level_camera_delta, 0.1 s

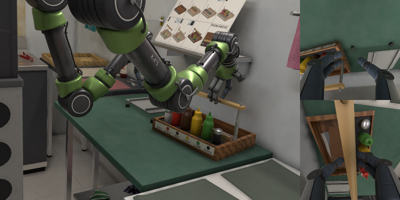R 300 337 1240, -13 99 8, -74 -4 -68, 30, tips 0 -24 145, 12 24 146, -12 24 146. L 0 340 1373, 23 96 15, -38 -5 92, 36, tips 0 27 146, 12 -26 147, -12 -26 147. Base. Camera 532, 3 28 96, 100 -10 0

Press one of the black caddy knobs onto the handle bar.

R500495499500500500506t500496500i500503500m500503500 L500500500500500500499t500500500i500500500m500500500 B500500500
